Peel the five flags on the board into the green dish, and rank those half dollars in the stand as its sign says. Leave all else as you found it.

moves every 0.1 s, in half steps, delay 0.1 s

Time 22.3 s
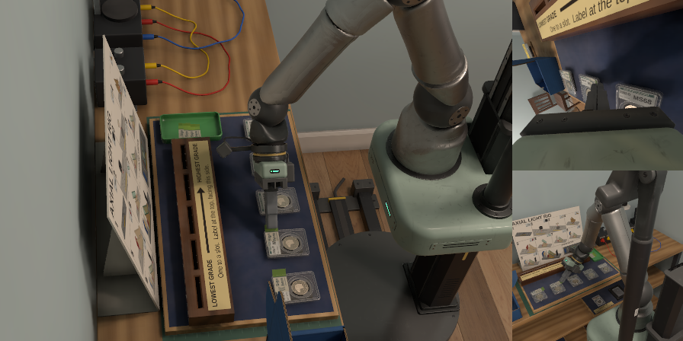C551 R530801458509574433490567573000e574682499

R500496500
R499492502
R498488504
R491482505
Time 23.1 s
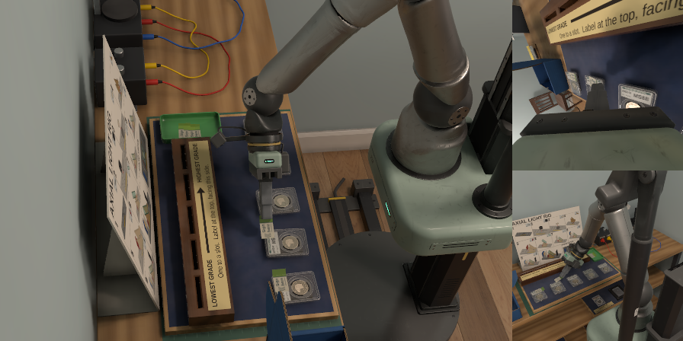C551 R526795460508574434491567574000e577680501

R494496504
hold
R500500500
hold
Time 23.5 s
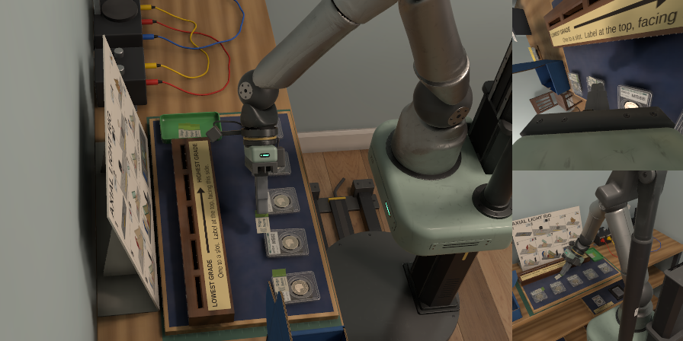C551 R525793461509574434491567574000e577680501

R497498505
R492498516
R481496538
R470496561
R460496581
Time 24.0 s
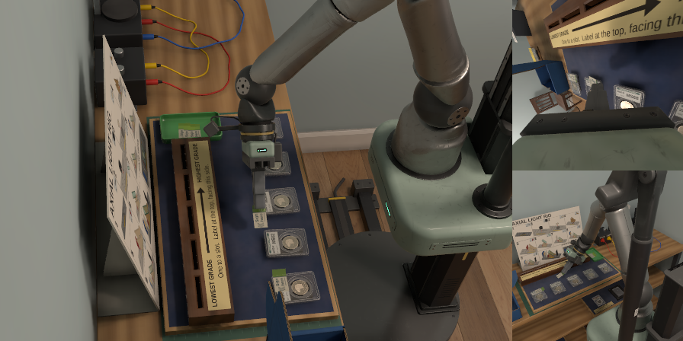C551 R523793465508574434491567574000e576680503

R456498590
R452500592500498500500e457520515
R452500592e454524516
R454502593e454524522
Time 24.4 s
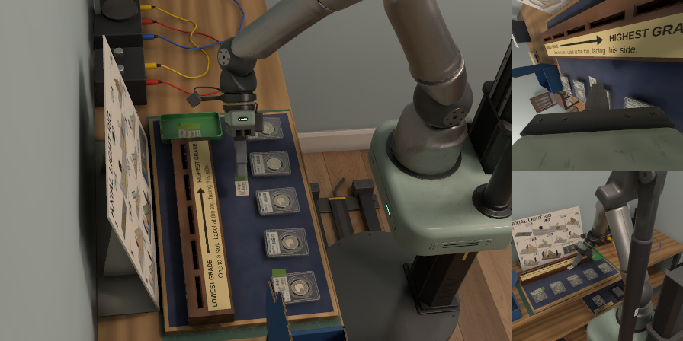C551 R513792484509574434490567574000e568683507

R455500596e454526526
R452500592
R454502593
R455502592
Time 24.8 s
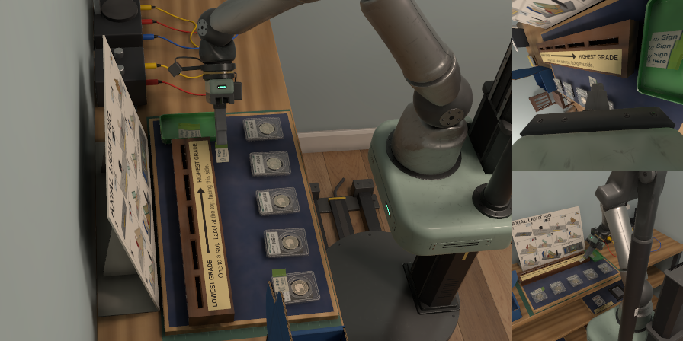C551 R503792505509574434490567574000e558689512

R458502586500498500500
R464512569
R476530548
R487538527
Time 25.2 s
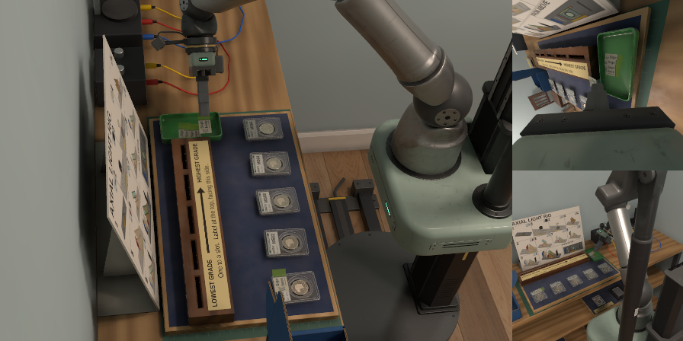C551 R494793524510574434489567573000e548697521

R493534514
R496524505e486514497
Re494508495
R501502498500500500514
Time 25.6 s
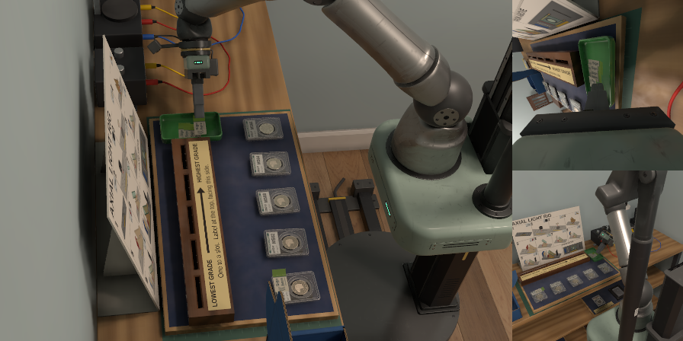C551 R492801528510574434489567573000e543702523

hold
R500500500
hold
hold
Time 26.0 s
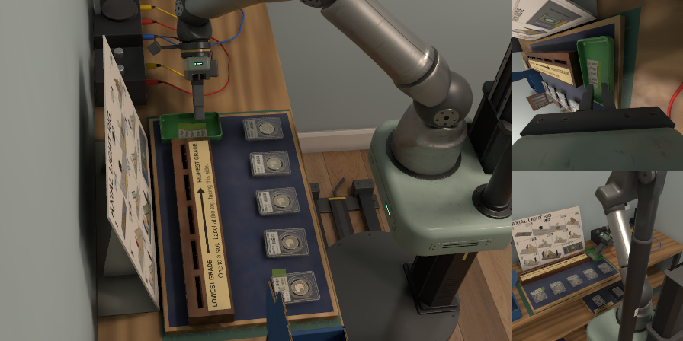C551 R492801528510574434489567573014e543703523

hold
R503488495
R507474490
R514462476
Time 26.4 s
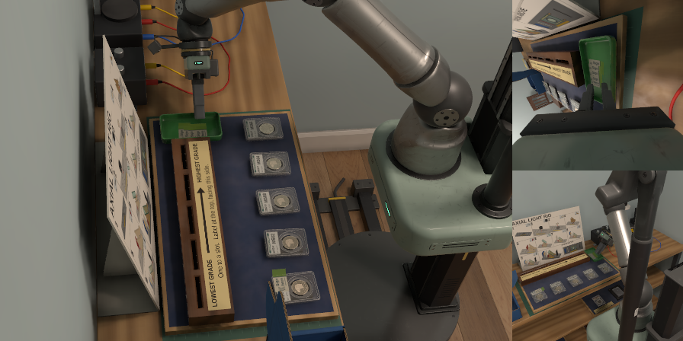C551 R492799527510574434489567573014e544702523

R522462460
R532474435
R538490418
R540498408e541466458
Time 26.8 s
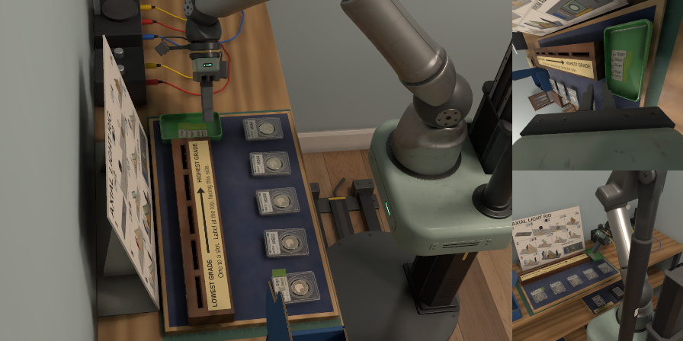C551 R498793516510574434489567574014e552694518

R542500405
R542502405
R542500405
R540500404500498500500
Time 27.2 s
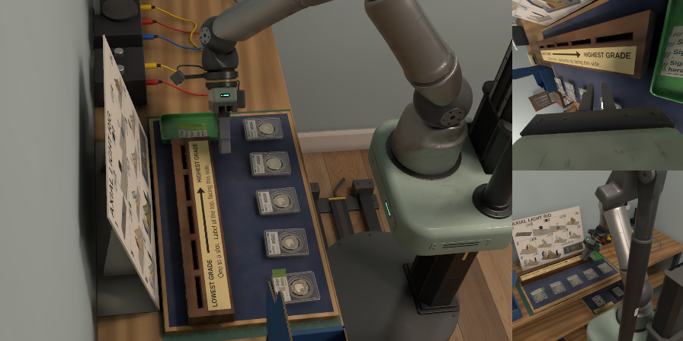C551 R507793495510574434489567574014e561687510

R540500404
R541500407
R542498405
R542498405e536488473
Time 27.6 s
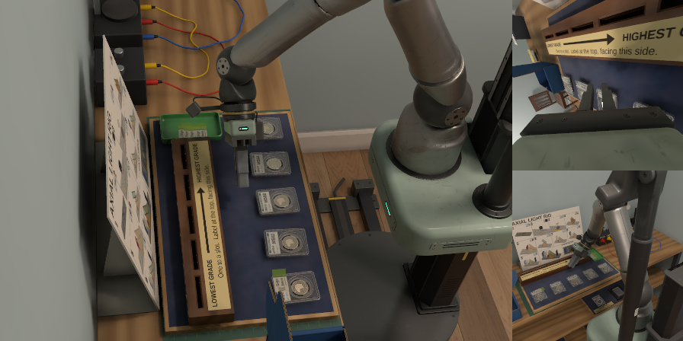C551 R516793473510574434489567574014e570683505

R542500405
R542500405
R541502407
R539512412
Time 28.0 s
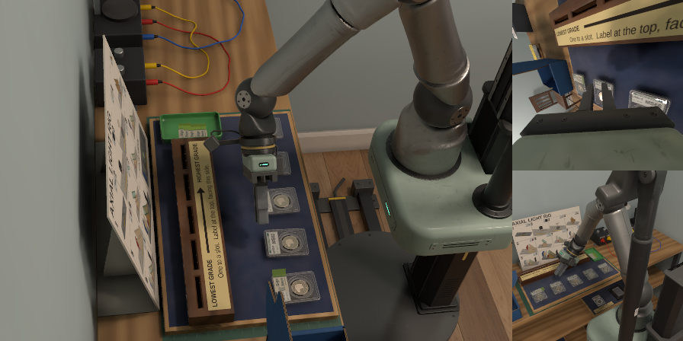C551 R526793452510574434489567574014e577680499

R533520425
R524522447
R515518469
R506510487
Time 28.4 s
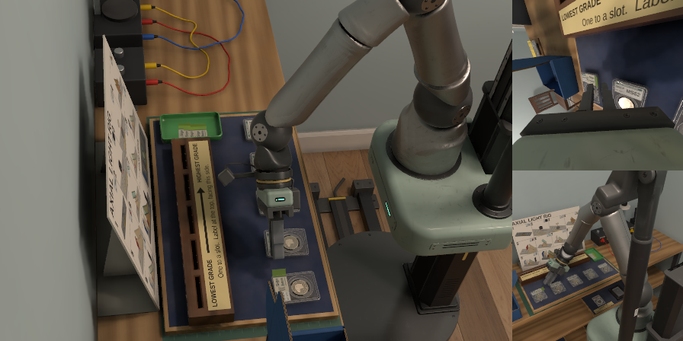C551 R532797437510574434489567574014e578681494

hold
R499500502500498500500
hold
hold
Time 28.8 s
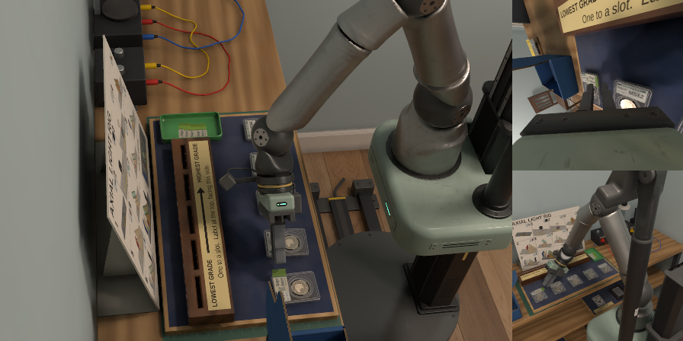C551 R533798437511574434488567573014e578681493

R500508491
R501516485
R501518485
R502514487
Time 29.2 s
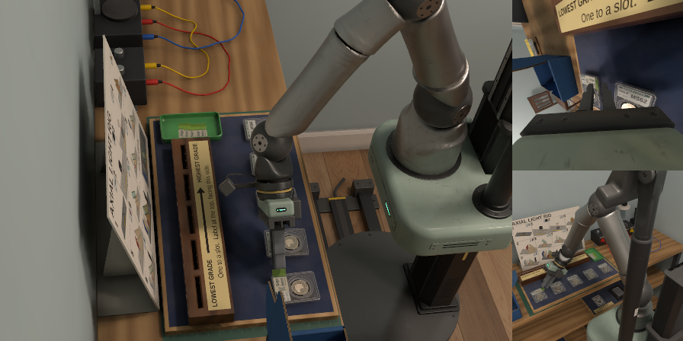C551 R533800434511574434488567573014e576682492

R502508492
R500504496
hold
hold
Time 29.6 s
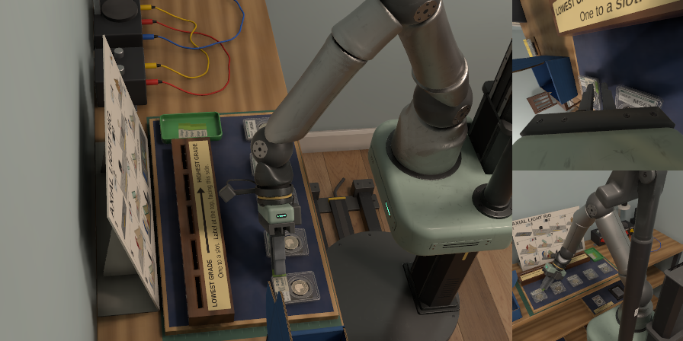C551 R533802433511574434488567573014e575684490

R500500500500502500486
hold
hold
hold
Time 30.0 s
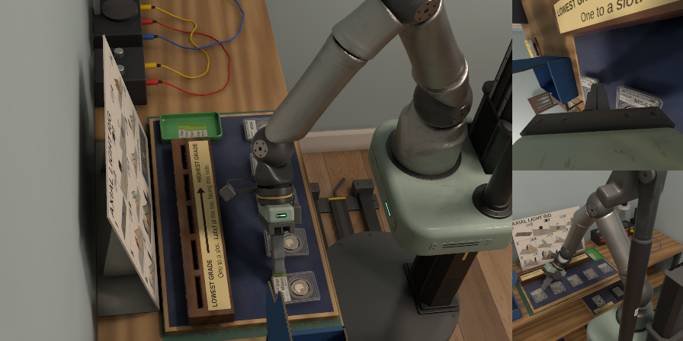C551 R533801433510574434489567573000e575683490

R502502501
R502498501
R501494503
R499492502
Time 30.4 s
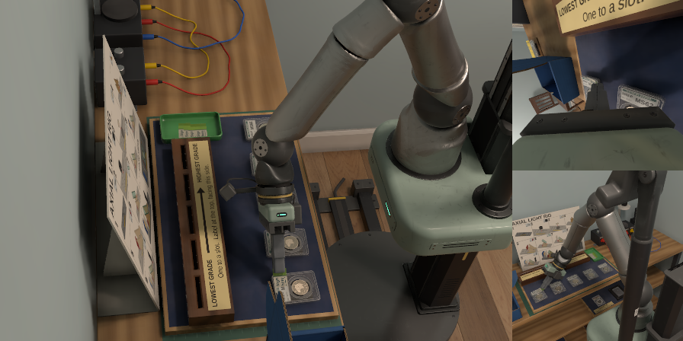C551 R533800433510574433489568573000e575683491

R496488505
R487478509
R479472512
R479476512
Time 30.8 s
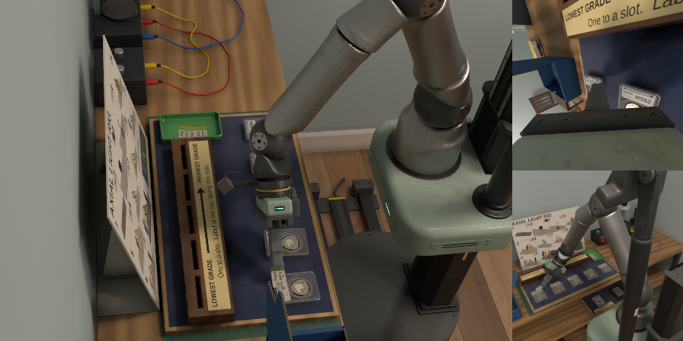C551 R531796434510574434489567573000e577682492

R484484510
R491490505
hold
hold
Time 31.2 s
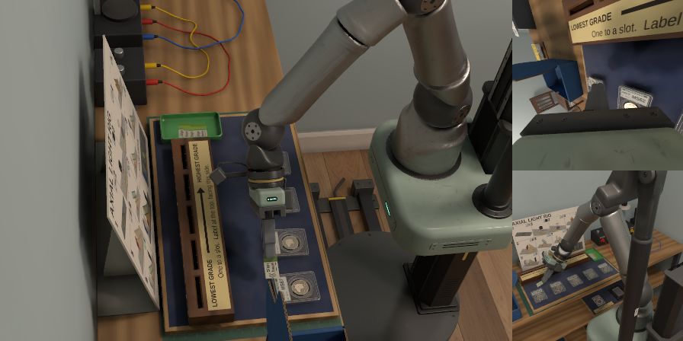C551 R528793436510574434489567574000e578681494

hold
R497500512
R490498529
R480496555
R472496575e490500515
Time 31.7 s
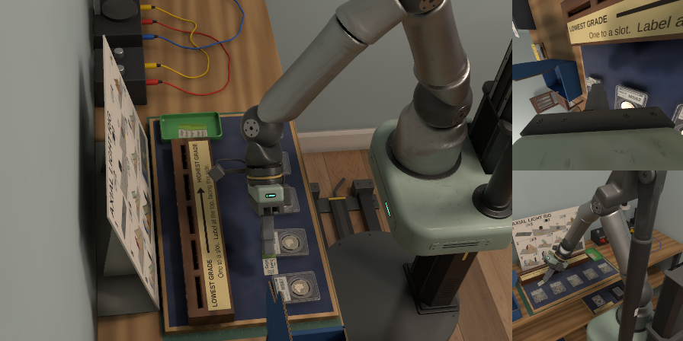C551 R527793439510574434489567574000e578681495

R468496589e485502517
R467500595e480504522
R463500598
R463500598
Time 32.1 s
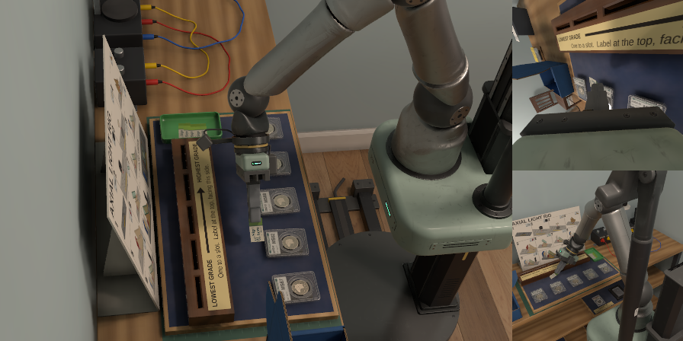C551 R520792458510574434489567573000e575681499

R463500598
R463502598
R463500598
R465500599
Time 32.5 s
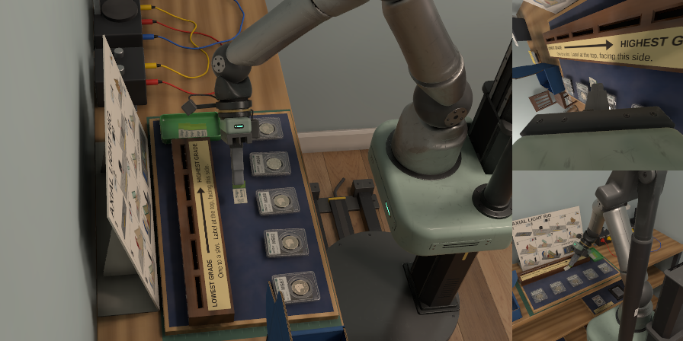C551 R512792480510574434489567573000e568684505

R465500599e462522524
R463502598e459524524
R463502598500502500500e458526531
R463500598e460528536
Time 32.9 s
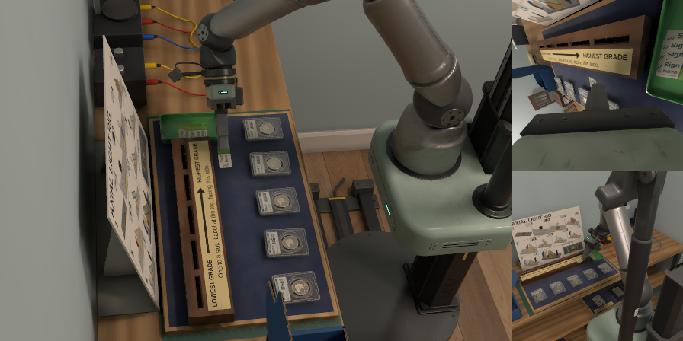C551 R504792502510574434489567574000e559689511

R466502592e462532537
R468508584e463534535
R476522562
R485534539
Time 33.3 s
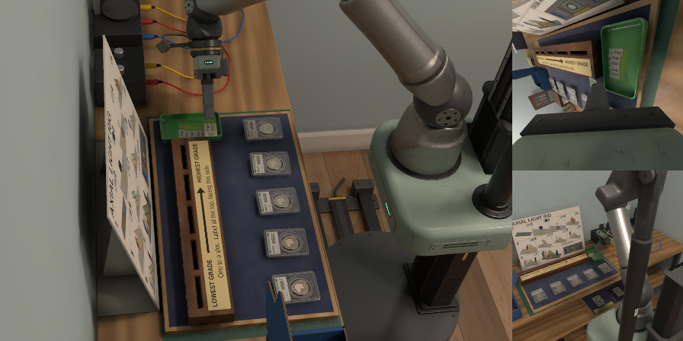C551 R496793522510574434489567573000e550696519

R492536521
R496530509
R499518502
R500506500500500500514
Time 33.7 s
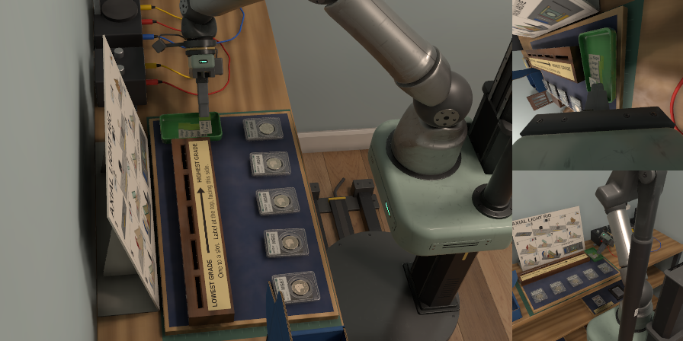C551 R494800528510574434489567573000e545701523

hold
hold
hold
hold
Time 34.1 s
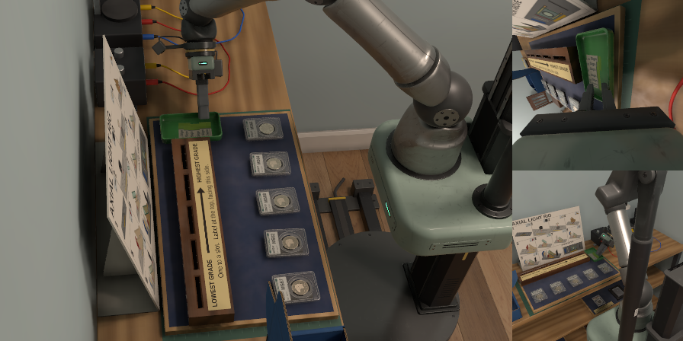C551 R494801528510574434489567573014e544702523

hold
R503488495503500499500
R506474487508498497500
R512456475513498495500
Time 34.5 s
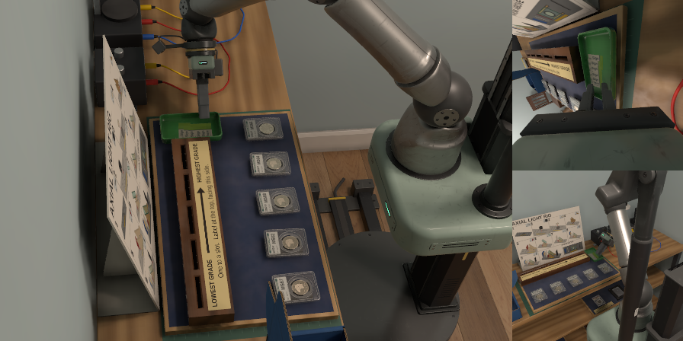C551 R495799527510575435490566574014e545701522

R519446461518498491540
R530460439520496487540
R536482422521494488540e546466438
R542494414523494489534e545470435
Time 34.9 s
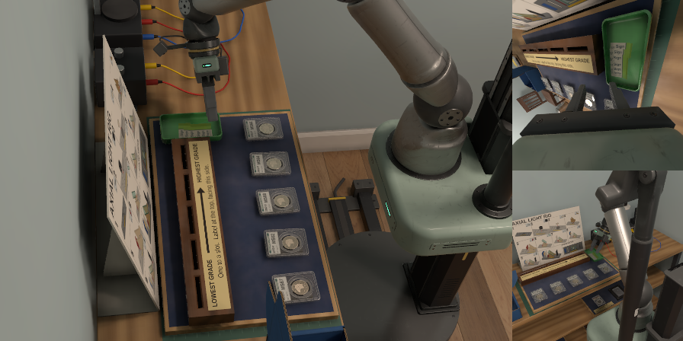C551 R500790516518582446492556583054e554692514

R546498407524496487500
R546502407522496486500
R546502407522494486500
R544500406524494487500
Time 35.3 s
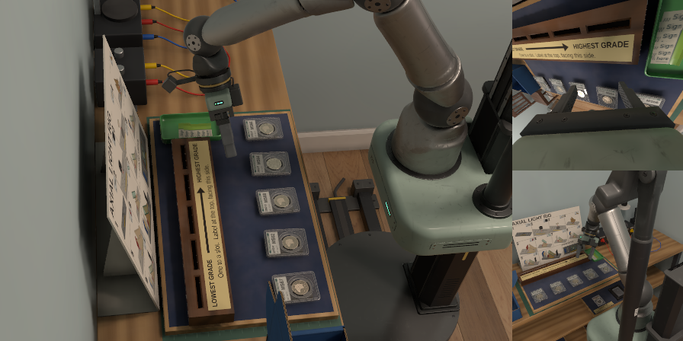C551 R510790496527589462493541591078e564686500

R544500406524496487500
R546500407522496486500
R546500407522494486500e525508445
R544502406524494487500e522512442
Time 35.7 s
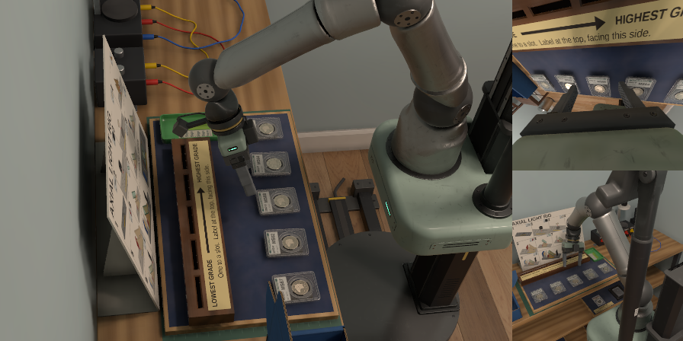C551 R520790475537591480493524597078e572685490

R543506408524496487500e515518443
R541518417521496488500e505526440
R535532428521496488500
R522532451518496491500
